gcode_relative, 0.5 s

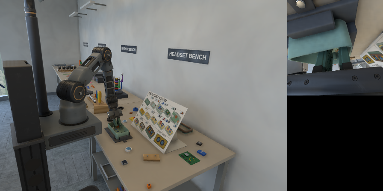R 375 53 46, 1 -50 -87, 99 -13 9, 15. Base. Camera -198 -914 610, 61 74 -29, 78 -63 5

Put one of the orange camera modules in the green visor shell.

G91 G1 X-1.4 Y-0.6 Z-3.0 A0.0 B0.0 C0.0 S12.4
